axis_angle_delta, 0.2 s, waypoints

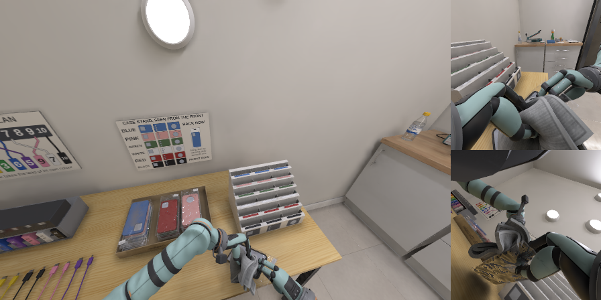R 298 -81 99, 55 62 -57, 35 45 82, 6, tips 11 28 105, 20 45 104, 7 47 105. L 314 -46 100, -40 -51 -76, -80 60 2, 11, tips 5 -11 104, 17 -34 102, 4 -37 104. Base. Head 6 32. Camera 108 7 675, 82 9 -57, 11 -99 -1

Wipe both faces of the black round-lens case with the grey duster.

right position: -0.1 0.1 0.1; rotation: 0.00 -0.97 -0.24 0.1; gripper: 0.0; thumb: 0.3 2.1 -0.8; index: -0.2 -0.7 -0.3; middle: -0.2 -1.0 -0.5
left position: 0.4 -0.3 -0.1; rotation: -0.95 0.03 0.31 0.1; gripper: 0.0; thumb: 1.1 -3.6 -1.0; index: -0.3 1.6 -1.1; middle: 0.1 1.0 -0.6
base: 0.0 0.0 0.0
head: 0.0 0.1
